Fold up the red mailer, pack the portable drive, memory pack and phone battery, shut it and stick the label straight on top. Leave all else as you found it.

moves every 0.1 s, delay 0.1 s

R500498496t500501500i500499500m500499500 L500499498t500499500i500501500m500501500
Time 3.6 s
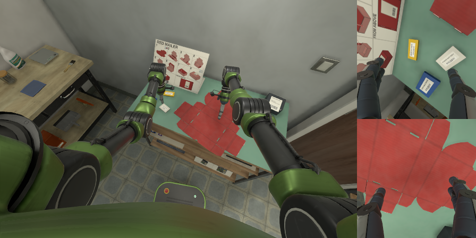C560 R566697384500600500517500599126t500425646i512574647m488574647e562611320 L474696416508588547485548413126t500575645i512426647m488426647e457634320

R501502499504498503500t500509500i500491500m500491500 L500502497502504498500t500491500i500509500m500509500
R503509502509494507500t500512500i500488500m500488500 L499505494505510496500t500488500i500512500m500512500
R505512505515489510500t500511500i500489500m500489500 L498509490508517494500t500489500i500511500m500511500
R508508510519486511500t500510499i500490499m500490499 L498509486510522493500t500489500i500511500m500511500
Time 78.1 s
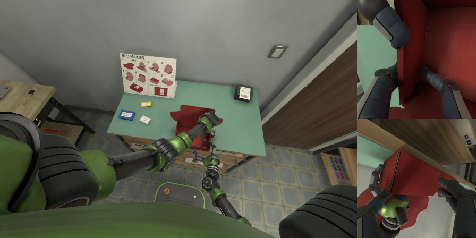C560 R536722326466539585417530453095t500440644i512552647m488553647e570652210 L551730350542591498411542517008t500512645i512487646m488486645e483644293

Rt500511502 Lt500499500i500503499
R501511500494499505500t500512502 Lt500496499i500505498m500504499
R501505500t500513503 Lt500485493i500513494m500513495
R502497499 Lt500473484i500523488m500522489
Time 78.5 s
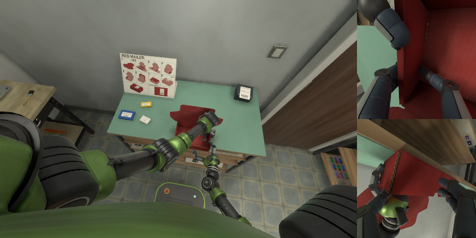C560 R536722326466539586417531453095t500441644i512552647m488553647e570652210 L551730350543590498411542516009t500512645i512487646m488486645e483644293

R502490499t500513502 Lt500470480i500526485m500525486
R503484497t500509501i500496500m500496500 Li500527485m500526486
R508482490494500501500t500509499i500488500m500488500 Lt500472483i500527486
R512485481493501498500t500508499 Lt500473483
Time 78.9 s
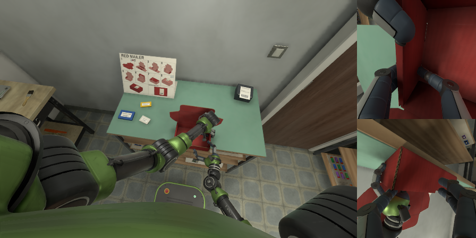C560 R536719325464542583417526451083t500453647i512552647m488552647e570651205 L550730349542591498411542516004t500509643i512488645m488488645e482644292

R510490483494501498500t500510499i500488500m500488500
Rt500511500i500488500m500488500
Rt500505500i500488500m500488500
Rt500505500i500495500m500495500
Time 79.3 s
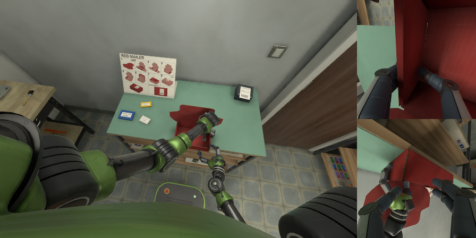C560 R540715320466548581417524450059t500463646i512538647m488538647e571647198 L550730350542591498411542517004t500509643i512489645m488488645e482644292

R499500500t500504500i500495500m500495500
Rt500510498i500495499m500495499 B501500500
Rt500504499i500496499m500496499 B508500500
Rt500501500i500499500m500499500 B521500500
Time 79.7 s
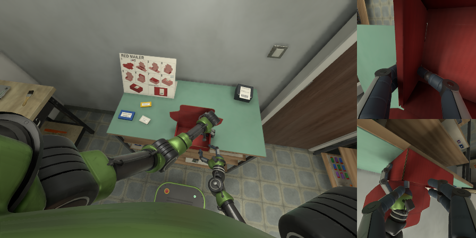C560 R540715320466548581417524450044t500469646i512530647m488531647e571647198 L550730349542591498411542516004t500509643i512489646m488488645e482644292

Rt500497501 B535501500
B542501500
B541501500
B532500500
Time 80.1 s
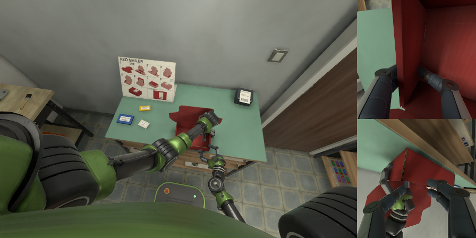C560 R540715322466548581417524450043t500470646i512529647m488530647e571648200 L550729351542591498411542516004t500509643i512488646m488488645e483644295

B517500500
hold
hold
hold
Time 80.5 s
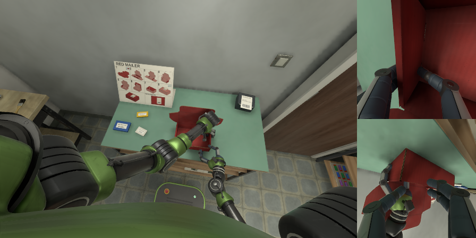C561 R540715318466549580417524450043t500469646i512529647m488530647e571647194 L550730347542591497411542516004t500509643i512488646m488488645e481645288

hold
hold
Lt500473484i500527485m500526486
hold
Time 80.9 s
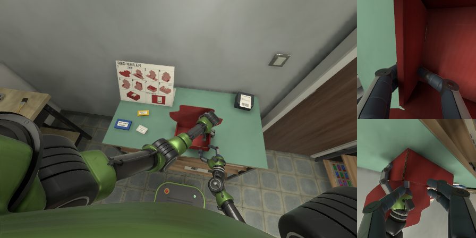C560 R540715321466548581417524450043t500469646i512529647m488530647e571647199 L550730350542591498411542517004t500509643i512489646m488488645e482644293

hold
hold
hold
hold
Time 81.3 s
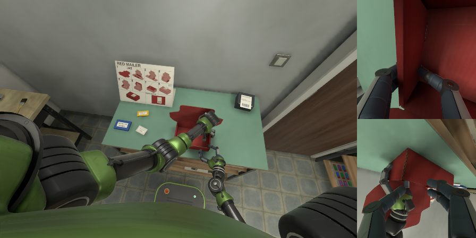C560 R540715320466548581417524450043t500469646i512529647m488530647e571647197 L550730349542591498411542516004t500509643i512489646m488488645e482644292

R507497501496506503500 L500499500t500476486i500524487m500524487
R515494501491512506500 L501498499t500489495i500512495m500511495
R521491499488516508500 L501497498t500501500i500500501m500500501
R522491498487517508500 L501496496500499500500t500501500i500498500m500498500
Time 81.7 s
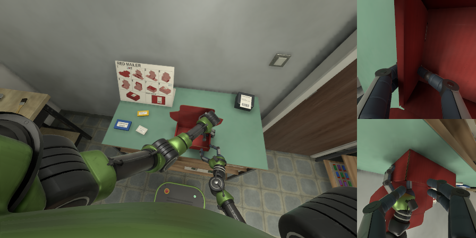C560 R542714320469551581413519455043t500469646i512529647m488530647e570647197 L550730349542591498411542516004t500510643i512489646m488488645e482644292

R522491498487517508500 L500490497500499502500t500502500i500497500m500497500
R521492499486517508500 L500481498501499505500t500503499i500496499m500497499
R521492500486517509500 L499471500503499508500t500511501i500489500m500490500
R521492501486517509500 L499463499506499511500t500509501i500495500m500495501
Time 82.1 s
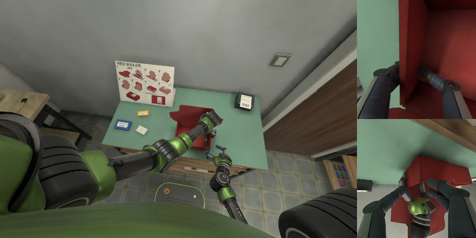C560 R551711320480561577404504472043t500469646i512529647m488530647e567647195 L551727349540592498410540516011t500513643i512486646m488485645e483644291

R522490501487516510500 L498457498509499514500t500514502i500488501m500487502
R522489502487515510500 L493455497510498515500t500518501i500483500m500482501
R521487504486513512500 L476466499508498513500t500524501i500476500m500475500
R521485506486512514500 L455481500505499509500t500527501i500472500m500472500
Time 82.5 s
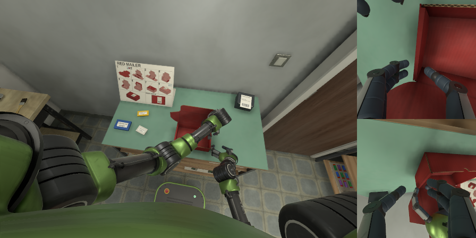C560 R559709320487571569401489492043t500469646i512529647m488530647e560648197 L550713348525596508404524517037t500527645i512474647m488472647e485644288

R521484507486511515500 L439494501502500506500t500528500i500472500m500471500
R520483508487510516500 L433499502502501504500t500529500i500471500m500474500
R520482508487509516500 L432500502501501504500t500523499i500477499m500479499
R521483508487509516500 L432500502501500504500m500487499
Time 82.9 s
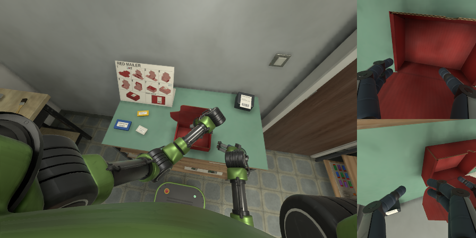C560 R566704322483578560404473507043t500469646i512529647m488530647e551652206 L535708349517598512403515517095t500556646i512445647m488443647e474651283

R520483508487510516500 L433500501500499505500
R518483509488511516500 L433500501500499505500t500502500
R515483511489512517500 L434500501500499505500
R512484512491512516500 L433500502501499505500
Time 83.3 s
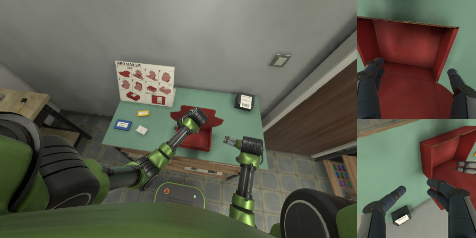C560 R574698326472582549414455526043t500469646i512529647m488530647e549657221 L508708350512598513402509518126t500575645i512426646m488426646e461656275

R507484513492513516500 L433501502501500504500
R503484514494514516500 L433501502501500504500
R500484515497515516500 L433501502501500504500
R497484516500515515500 L433501503501500504500
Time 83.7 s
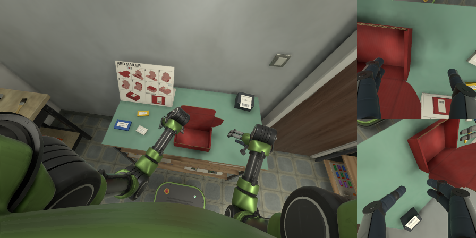C560 R577692330463580547431443543043t500469646i512529647m488530647e553658235 L484708351507599513402505517126t500575645i512426646m488426646e452658267

R494484517503516514500 L434502506500500504500
R492484518505516513500 L435504509
R492485517507517514500 L435506513
R492485518507517515500 L435507515
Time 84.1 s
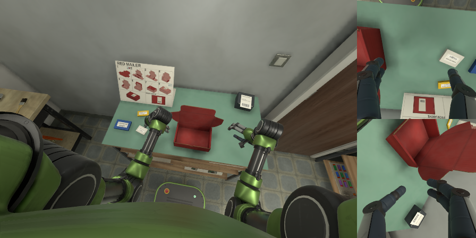C560 R576686337459572556451431554043t500469646i512529647m488530647e555659240 L461709354504599513402501517126t500575645i512426646m488426646e447658262

R492485517506518516500 L436508517500500501500
R492484518505518517500 L436508517
R492484518503517518500 L436508518
R492484518502517519500 L436508518500500501500
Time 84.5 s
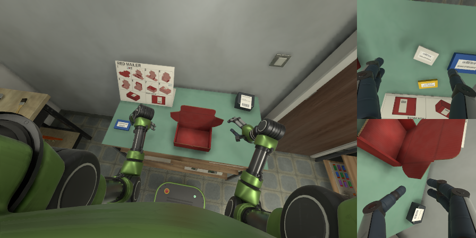C560 R573681344460560570478420556043t500469646i512529647m488530647e555659240 L438712359503599513402501518126t500575645i512426646m488426646e446658263

R492484518501516520500 L436508518500501501500
R492485518500516521500 L436508518
R491484518498516521500 L436508517
R492485517497514520500 L440507517500500501500
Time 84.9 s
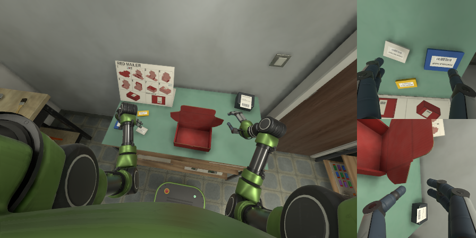C560 R570675351463549579509418556043t500469646i512529647m488530647e557658243 L415715366503599512402501518126t500575645i512426646m488426646e444658270

R494489511497509514500 L458505511
L479502506
R500498500500501502500
hold
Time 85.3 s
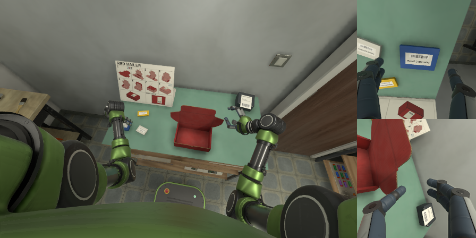C560 R568671356464545582531424556043t500469646i512529647m488530647e558658245 L399717370503599511402501518126t500575645i512426646m488426646e440656278

hold
hold
hold
L501500500
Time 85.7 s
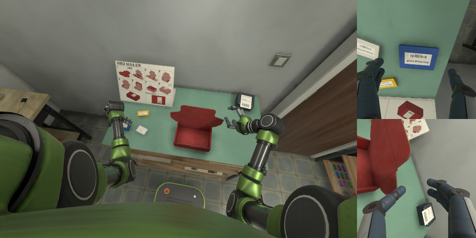C560 R568671356464545582532423556043t500469646i512529647m488530647e558658246 L399717371502599512402500518126t500575645i512426646m488426646e440656278

hold
R501500499
L501499499
hold
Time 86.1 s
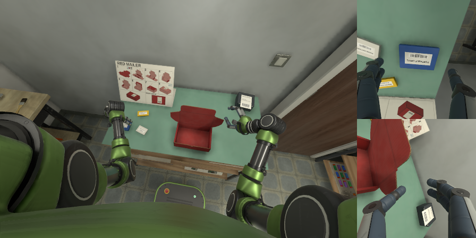C560 R569671356464545582532423556043t500469646i512529647m488530647e558658246 L399717371502599512402500518126t500575645i512426646m488426646e440656278

hold
R500499499
L500506500
L499520501
L499529502
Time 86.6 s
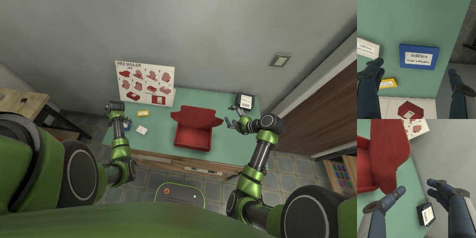C560 R569671356464545582532423556043t500469646i512529647m488530647e558658246 L399718371502599512402500518126t500575645i512426646m488426646e440656278

L498530502
L499525501
L499520500
L500515499
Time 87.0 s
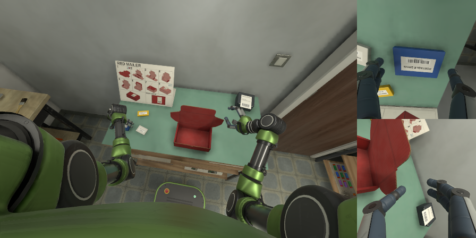C560 R569671356464545582532423556043t500469646i512529647m488530647e558658246 L399728372502599512402500518126t500575645i512426646m488426646e439655281

hold
hold
hold
Lt500491500i500509500m500509500
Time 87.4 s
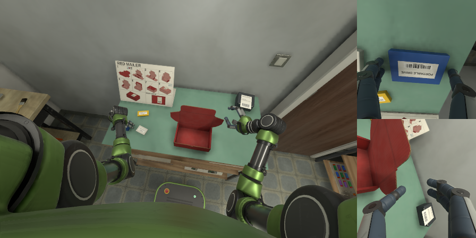C560 R569671356464545582532423556043t500469646i512529647m488530647e558658246 L399732372502599512402500518126t500575645i512426646m488426646e439655282

Lt500488500i500513500m500513500
Lt500488500i500512500m500512500
Lt500490500i500505500m500509500
Lt500499501i500501501m500500501
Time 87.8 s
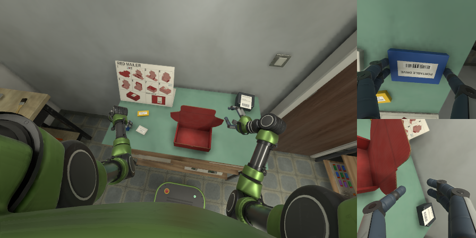C560 R569671356464545582532423556043t500469646i512529647m488530647e558658246 L399732372502599512402500518108t500564646i512438646m488438647e439655282

Lt500496502i500504502m500503502
Lt500492502i500509502m500507502
Lt500491502
Lt500491501m500508501
Lt500491501i500508501
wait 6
L502487499
L507475497
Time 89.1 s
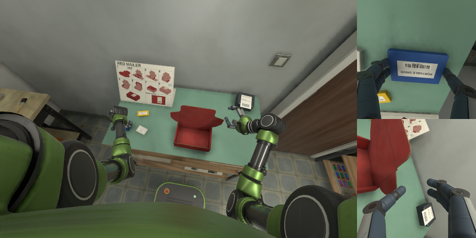C560 R569671356464545582532423556043t500469646i512529647m488530647e558658246 L399732372502599512402500518106t500562646i512439647m488439648e439655282

L524469493
L542473488
L556478484
L562481483501500499500
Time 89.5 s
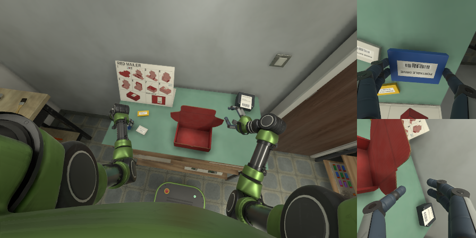C560 R569671356464545582532423556043t500469646i512529647m488530647e559658245 L404724370502599512402500518106t500562646i512439647m488439648e442657276

L564483483
L565484483
L564484483
L564484482
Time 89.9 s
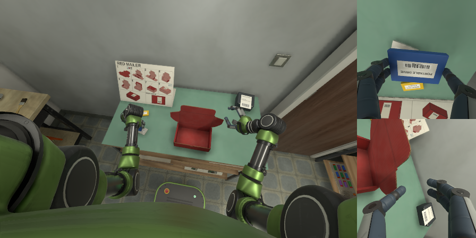C560 R568671356464545582532423556043t500469646i512529647m488530647e558658246 L428717364502599513402500518106t500562646i512439647m488439648e446658267

L564484482501500499500
L565485482
L565486483
L565487484
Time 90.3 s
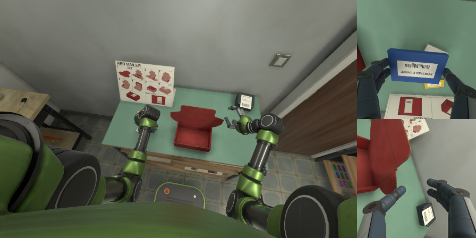C560 R569671356464545582532423556043t500469646i512529647m488530647e558658246 L450712358502599514402500518106t500562646i512439647m488439648e447658263

L565490485
L566493485
L567496486
L567498486501501499500
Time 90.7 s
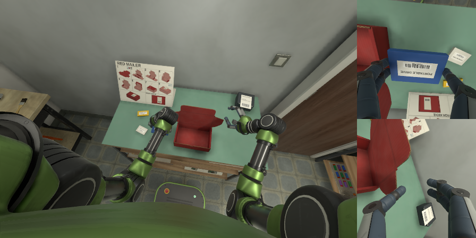C560 R569671356464545582532423556043t500469646i512529647m488530647e558658246 L470708353502599514402500518106t500562646i512439647m488439648e450658265

L567499486502502498500
L567499486503503497500
L566499485503504496500
L565500486503504496500
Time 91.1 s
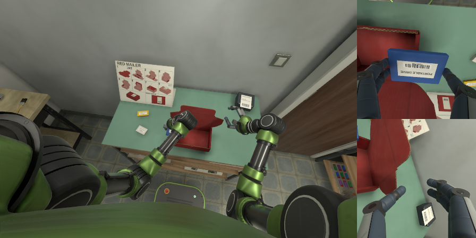C560 R568671356464545582532423556043t500469646i512529647m488530647e558658246 L497708348504599517402500520106t500562646i512439647m488439648e456657269

L558506488
L548514491500500498500
L532525496496497501500
L517535501494495504500
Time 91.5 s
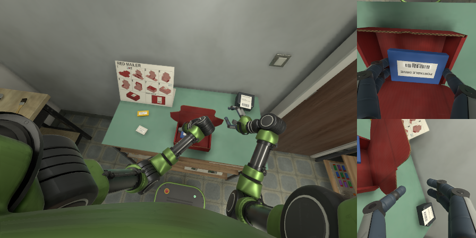C560 R568671356464545582532423556043t500469646i512529647m488530647e558658246 L518710344507598519403503523106t500562646i512439647m488439648e465655274

L507542505494496504500
L501543505495498502500
L499536503
L499525500t500492502i500506501m500505501
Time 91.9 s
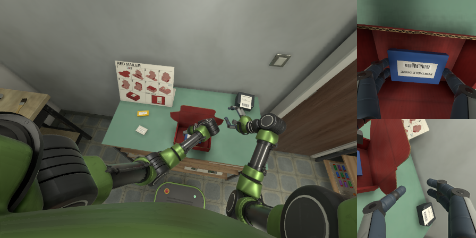C560 R568671356464545582532423556043t500469646i512529647m488530647e558658246 L523724345502599513402500518106t500562646i512439647m488439648e474651281

L499513499t500497500i500502500m500502500
L499505499t500501500i500499500m500499500
Lt500502500i500498500m500498500
Lt500503500i500497500m500497500
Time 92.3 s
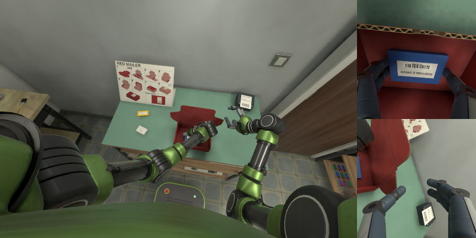C560 R568671356464545582532423556043t500469646i512529647m488530647e558658246 L523731345502599512402500518107t500563646i512439647m488439647e475650282

Lt500504500i500496500m500496500
Lt500508500i500492500m500493500
Lm500493500
Li500495500
